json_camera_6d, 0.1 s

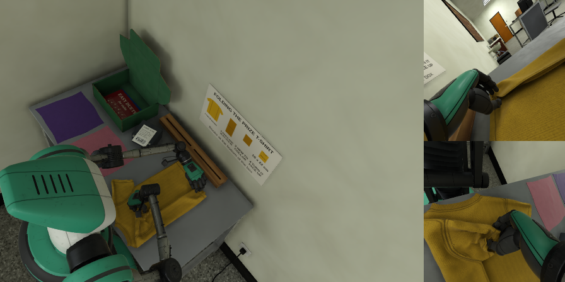R -324 318 1548, 15 62 77, -95 -14 29, 17, tips 15 31 124, 21 63 125, 4 63 125, -13 64 122, -27 66 109. L -83 233 1662, 10 80 59, -64 -40 65, 17, tips 15 -31 124, 21 -63 125, 4 -63 125, -13 -63 122, -27 -65 110. Base. Camera 1534, 19 -53 -82
{"right": {"position": [-0.324, 0.318, 1.548], "rotation": [-0.288, 0.771, -0.568, -0.946, -0.139, 0.292], "gripper": 0.017, "thumb": [0.015, 0.031, 0.124], "index": [0.021, 0.063, 0.125], "middle": [0.004, 0.063, 0.125], "ring": [-0.013, 0.064, 0.122], "little": [-0.027, 0.066, 0.109]}, "left": {"position": [-0.083, 0.233, 1.662], "rotation": [-0.760, 0.445, -0.474, -0.642, -0.405, 0.651], "gripper": 0.017, "thumb": [0.015, -0.031, 0.124], "index": [0.021, -0.063, 0.125], "middle": [0.004, -0.063, 0.125], "ring": [-0.013, -0.063, 0.122], "little": [-0.027, -0.065, 0.110]}, "base": [0.000, 0.000, 0.000]}

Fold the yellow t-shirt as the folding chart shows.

{"right": {"position": [-0.325, 0.315, 1.543], "rotation": [-0.296, 0.768, -0.568, -0.946, -0.153, 0.287], "gripper": 0.022, "thumb": [0.015, 0.027, 0.124], "index": [0.021, 0.066, 0.125], "middle": [0.004, 0.066, 0.125], "ring": [-0.013, 0.067, 0.122], "little": [-0.027, 0.069, 0.109]}, "left": {"position": [-0.087, 0.228, 1.660], "rotation": [-0.755, 0.452, -0.475, -0.649, -0.408, 0.642], "gripper": 0.022, "thumb": [0.015, -0.028, 0.124], "index": [0.021, -0.066, 0.125], "middle": [0.004, -0.066, 0.125], "ring": [-0.013, -0.066, 0.122], "little": [-0.027, -0.068, 0.110]}, "base": [0.000, 0.000, 0.000]}
